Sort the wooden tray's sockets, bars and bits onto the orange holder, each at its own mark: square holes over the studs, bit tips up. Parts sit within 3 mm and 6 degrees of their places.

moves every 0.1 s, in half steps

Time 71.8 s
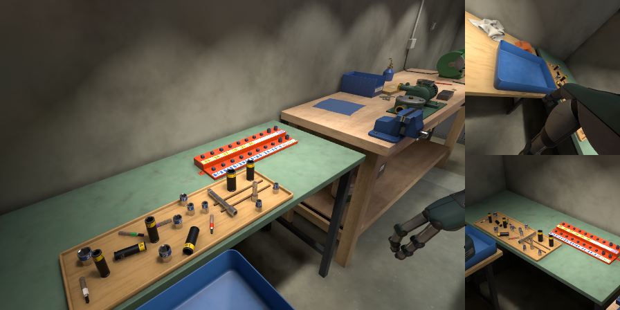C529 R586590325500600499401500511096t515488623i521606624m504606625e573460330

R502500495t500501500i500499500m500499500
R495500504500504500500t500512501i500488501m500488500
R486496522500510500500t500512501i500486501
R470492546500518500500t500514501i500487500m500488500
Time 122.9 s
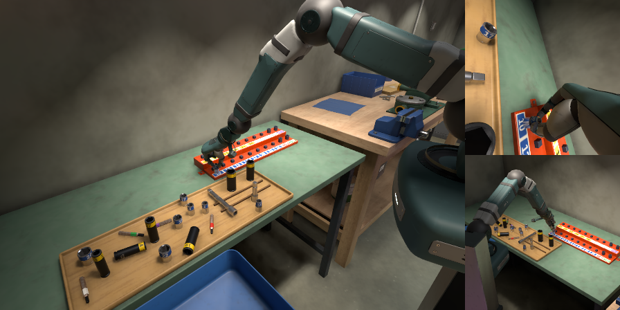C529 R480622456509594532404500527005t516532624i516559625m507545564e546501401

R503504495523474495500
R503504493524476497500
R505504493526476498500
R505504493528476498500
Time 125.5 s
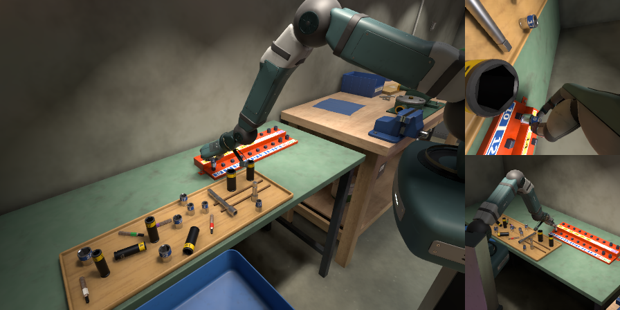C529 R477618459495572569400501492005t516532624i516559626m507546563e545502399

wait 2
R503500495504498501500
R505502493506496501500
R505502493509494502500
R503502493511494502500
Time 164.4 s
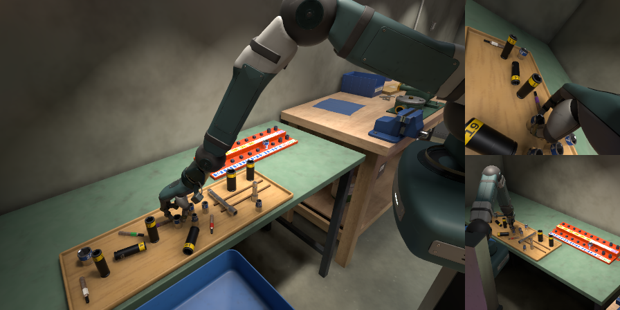C529 R456624387500600501403500523011t515529624i516566625m507544567e533498370

R501504496518476496500m500500499
R501504494518474496500t500506499
R503504493518474498500m500500499
R503504493518474500500
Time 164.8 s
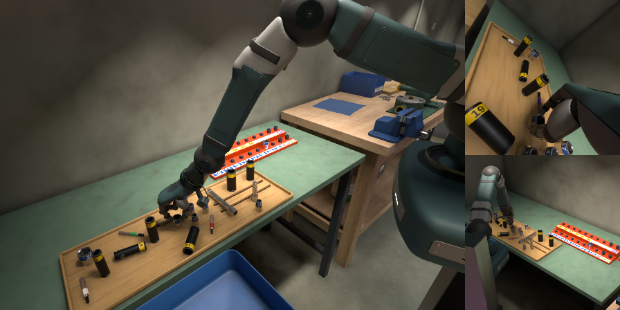C529 R456624387501599514400500505010t515530624i515566625m507544566e532498369

R503504493518476500500m500500499
R503504493518476500500
R503504493521474501500
R505504493521474503500
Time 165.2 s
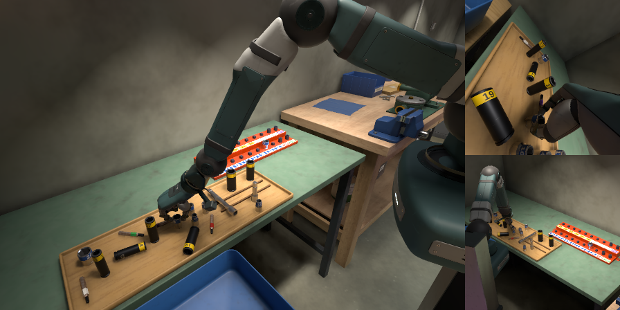C529 R456625387497596527401500487010t515530624i515566625m507544566e532498368

R505504493519476504500
R505504493519478504500
R503504495515484503500
R501504496
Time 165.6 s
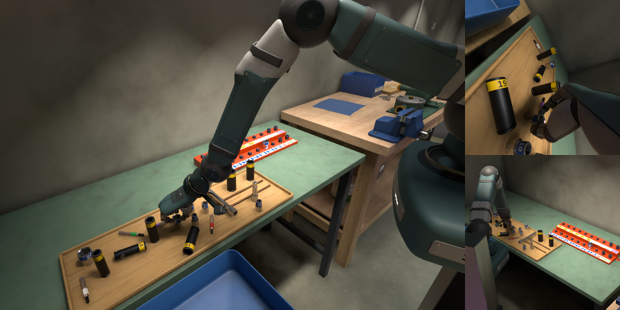C529 R456625386489591539404500472010t515530624i515566625m507544566e532498367

R502504498
hold
hold
R502484498
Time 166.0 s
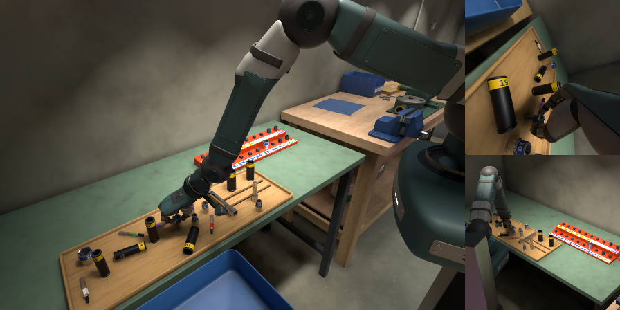C529 R456625386489591539404501471010t515530624i515566625m507544566e532498367

R502460500t502508498i501492498m500500499
R508432508500502502500i501491498m500500498
R517418523500506502500t501509498
R531422546500512500500i501491498m500501498
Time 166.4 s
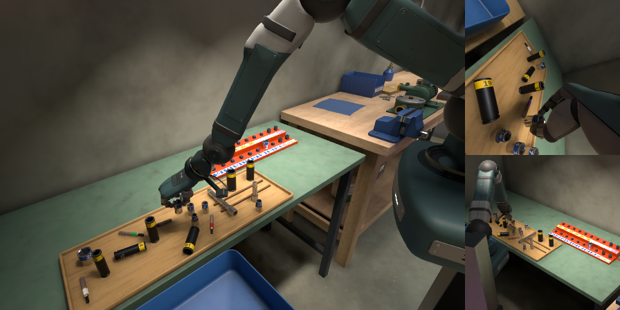C529 R459611390489591540403500474010t516530624i515565625m507544564e537489368

R542438568500516498500t501509497
R551460583498520498500
R555478588498522500500
R557490592500522500500
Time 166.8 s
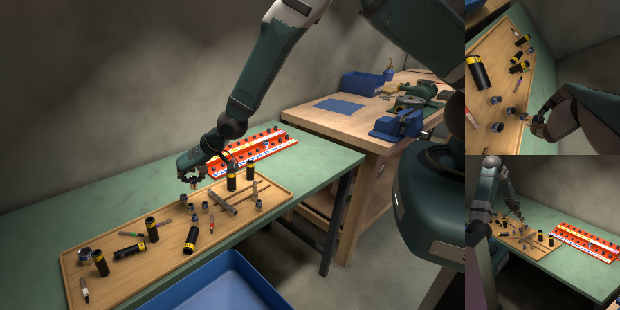C529 R469603407495592540401500488010t516530624i515565625m507545563e546480374

R558498596500522498500
R558502596500522498500
R560506595500522500500
R560506595500522500500
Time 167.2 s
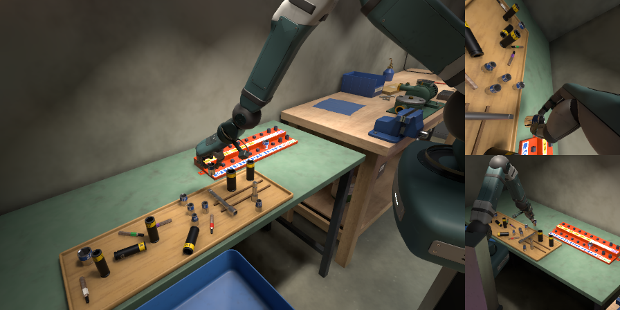C529 R481604426502592539400500505010t516530624i515565625m507545563e551479382

R558504596500522500500
R558504596500524500500
R560504595500524500500
R561504597500522500500
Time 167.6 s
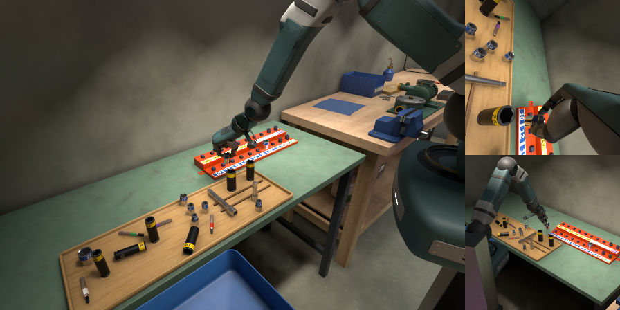C529 R493605446508592537402500521010t516530624i515565625m507545563e555481391

R561504597500522500500
R562506595500522500500
R560504593500520500500
R556504586500518500500
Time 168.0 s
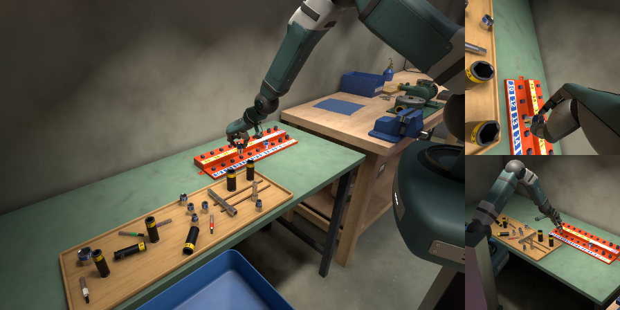C529 R505606466514593535407500536010t516530624i515565625m507545563e560483400

R552504576500518500500
R547504572500516500500
R546506570500514500500
R546508568500514500500t500509498
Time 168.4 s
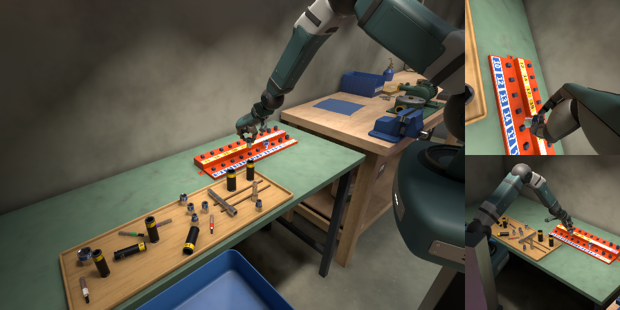C529 R514607480518593532411501546010t516530624i515565625m507545563e565487407

R543510566500514502500
R543516564500514500500
R543520562500512500500
R536530549500510500500
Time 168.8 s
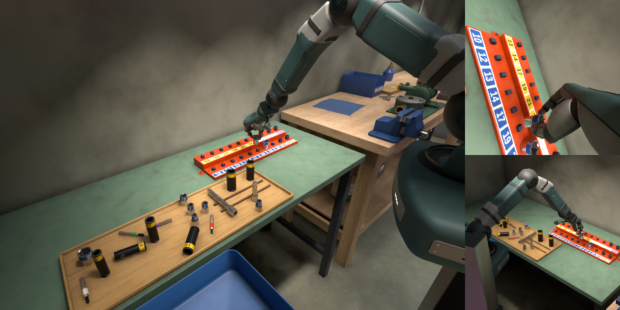C529 R522611494520593530416501555010t515530624i515565625m507545563e568493414

R526536533
R516534517
R507524505
R504510499502500502500
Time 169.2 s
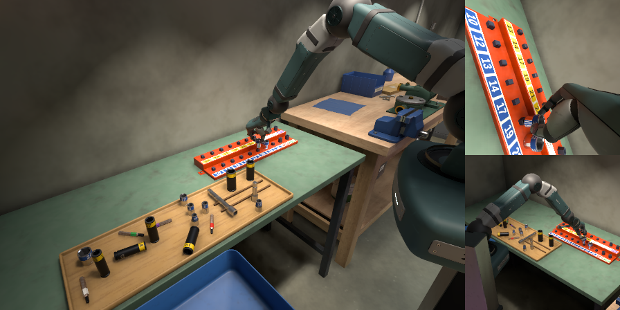C529 R524618497521593530417501556010t515530624i515565625m507545563e568499418

hold
hold
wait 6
R504500501
hold
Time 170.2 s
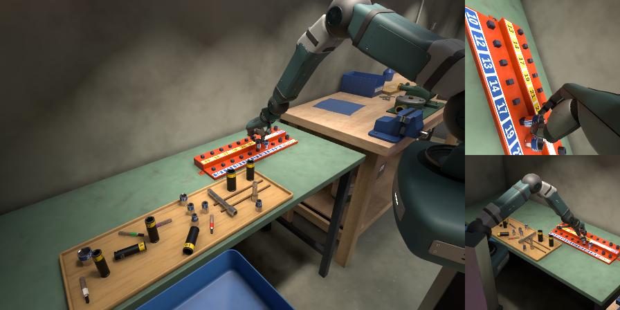C529 R524618497521593530417500556010t515530624i515565625m507545563e568499418

hold
hold
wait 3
R511498485
R518500471498500500500
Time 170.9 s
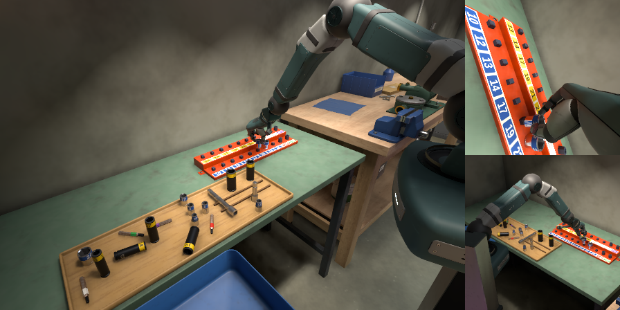C529 R525618496521593530417500556010t515530624i515565625m507545563e568499418

R520506471
R514514480
R508520492
R505520497
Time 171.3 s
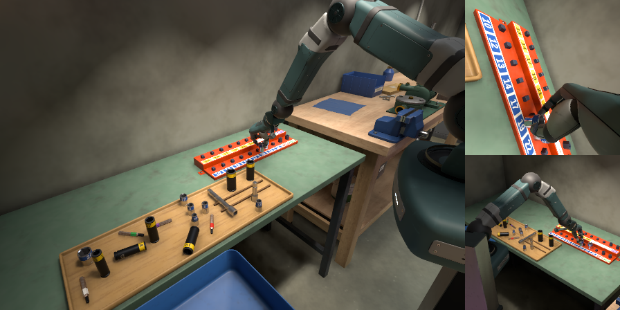C529 R527621492521593529417501556010t515530624i515565625m507545563e569498418

R504512499
R503506497
R504504499
R504502499
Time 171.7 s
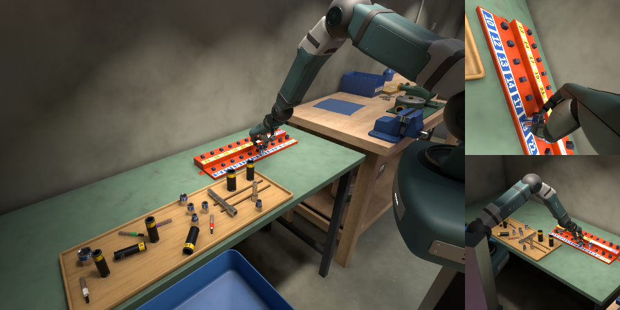C529 R527622492521593529417501556010t515530624i515565625m507545563e568500418

hold
hold
Rt500504499i501495499
Rt500501500i500499500
Rt500498500i500502500
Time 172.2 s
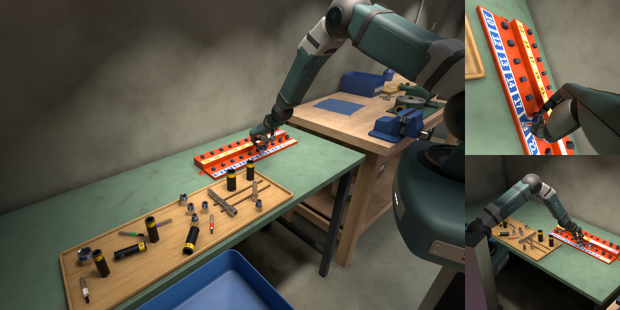C529 R527623492521593529417501556011t515529624i515566625m507545563e568500418

Rt500496500i500504500
Rt500492500i500507500m500499503
Rm500499506
Ri500503500
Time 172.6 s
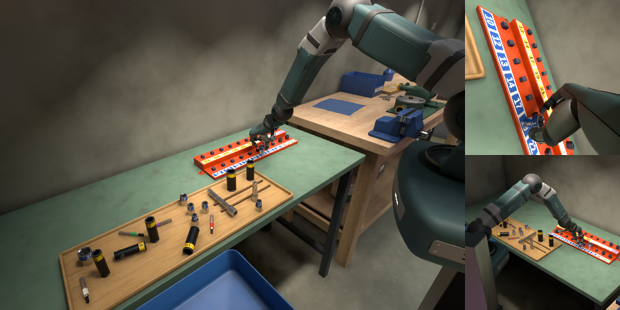C529 R527622492521593529417501556021t515522624i515573625m507544567e568500418

Rm500500506
Rm499500505
Rm499499505
R504498501
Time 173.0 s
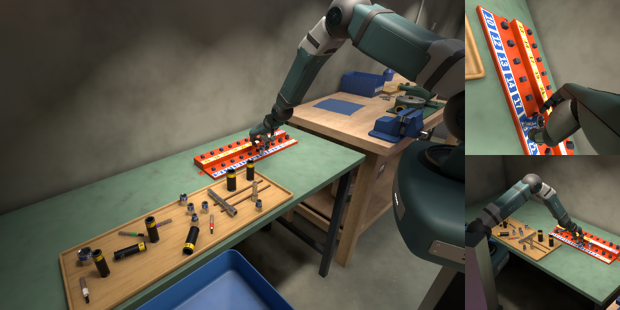C529 R527623492521593529417501556022t515521624i515573625m506543573e568500418

R505498505
R504498507500500502500
hold
hold
R504498499500500500500
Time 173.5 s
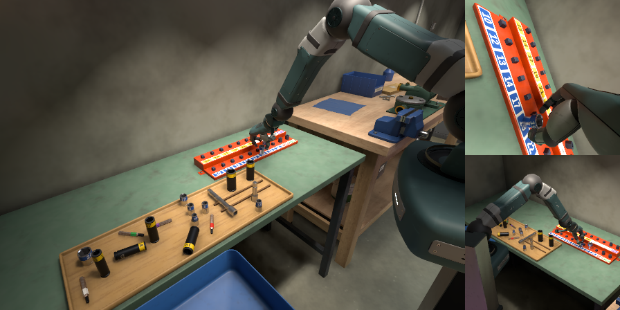C529 R527622493521593530418500557022t515521624i515573625m506543574e568500419

hold
hold
hold
Rt500505500i500495500
hold
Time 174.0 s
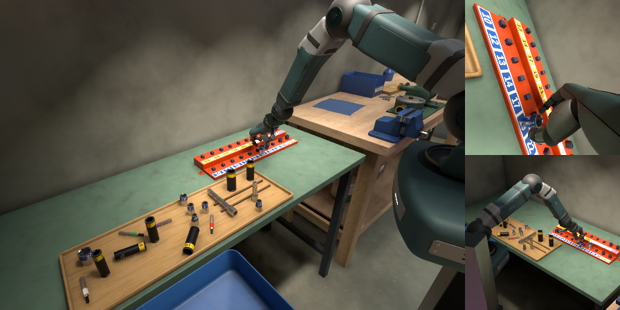C529 R527622493521593529418501557018t515523624i515571626m506543574e568500419

Rt500505500i500495500
Rt500504500i500495500
Rt500504500i500495500
Rt500504500i500495500
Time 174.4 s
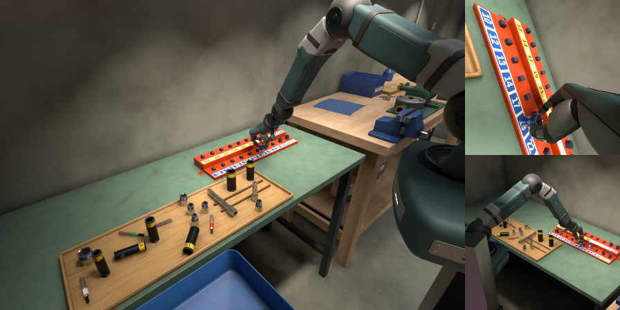C529 R527622493521593529418501557012t515527625i516566626m506543574e568500419

Rt500501499i500498499
Rt500505498i500494498m500501498
Rt500506498m501500497
hold
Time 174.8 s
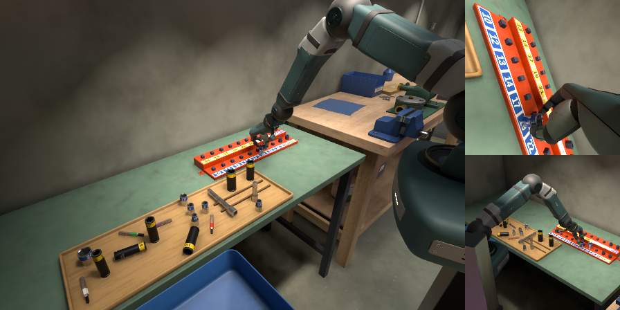C529 R527622493521593529418501557011t515528624i515565625m506543572e568500419

Rm500500497
Rm500500497
Rm500500497
R504492499t500509498i501491498m500500497
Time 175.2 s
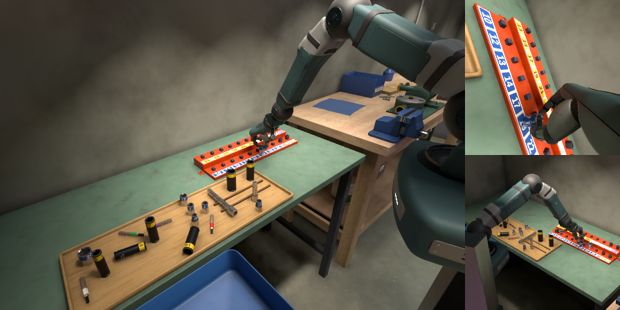C529 R527622493521593529418501557011t515528624i515565625m507543568e568500419

R503476497i502491498m500500497
R504470499m500500497
R502476502m500500497
R498488509m500501498
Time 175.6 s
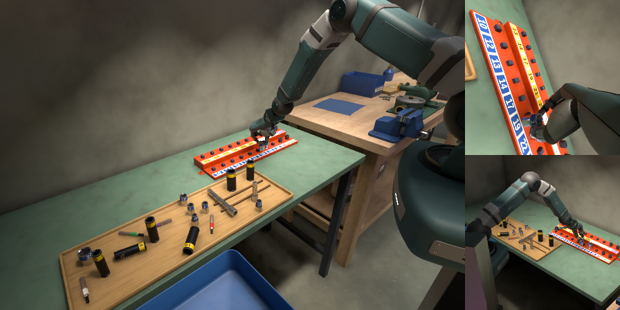C529 R527617493521593530418501557011t515528624i516565625m507544564e569496417

R489498517t501509498m500501498
R488502519500498500500
R489504517
R492502512
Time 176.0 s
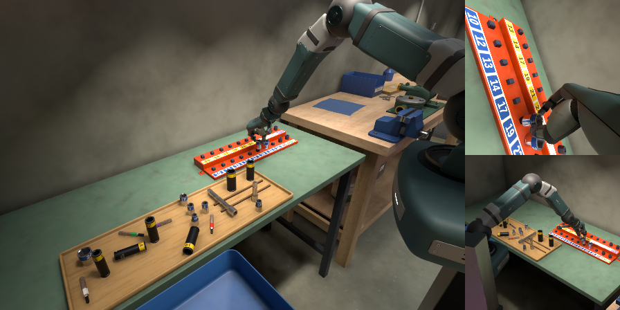C529 R524618497521593530417501556011t515529624i516565625m507545563e568499418

hold
hold
hold
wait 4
R504500499498502502500
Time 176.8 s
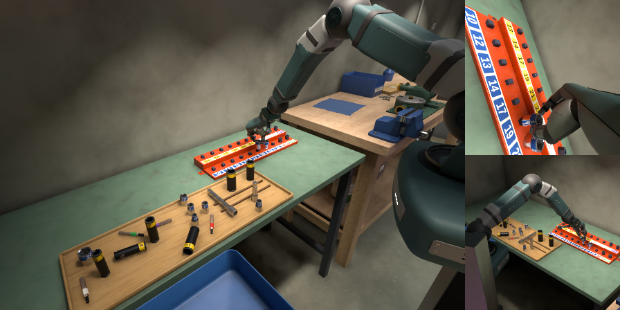C529 R524618497521593530417501556011t515529624i516565625m507545563e568500418

R504504501497504503500
R504506501497504503500
R504506499
R504504499
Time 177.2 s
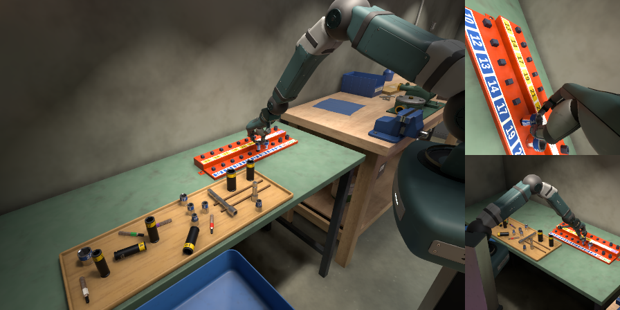C529 R524619497520594527419501558011t515529624i516565625m507545563e568501419

hold
hold
hold
hold
R500502500502496498500
